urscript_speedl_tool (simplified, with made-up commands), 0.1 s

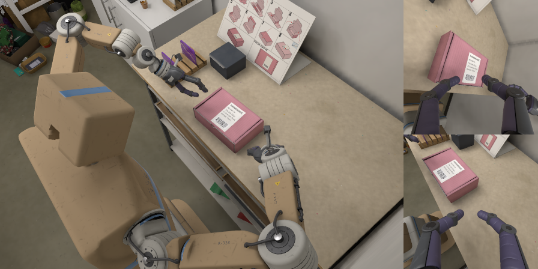R 101 952 535, -4 77 64, 100 0 6, 25, tips 0 -21 146, 0 21 147. L -109 953 785, 73 67 -15, 61 -73 -29, 42, tips 0 29 146, 0 -29 146. Base. Camera 1968, -9 84 53, 99 11 0

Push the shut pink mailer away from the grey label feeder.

right: speedl(in_tool([0.000, 0.000, 0.000, 0.00, 0.00, 0.00]), a=5)
right: rq_move(205)
right: set_thumb([0.000, 0.000, 0.000])
right: set_index([0.000, 0.000, 0.000])
left: speedl(in_tool([0.075, -0.045, -0.024, 0.06, -0.11, -0.50]), a=5)
left: rq_move(169)
left: set_thumb([0.000, 0.010, 0.007])
left: set_index([0.000, -0.014, 0.001])
set_base([0.000, 0.000, 0.00])
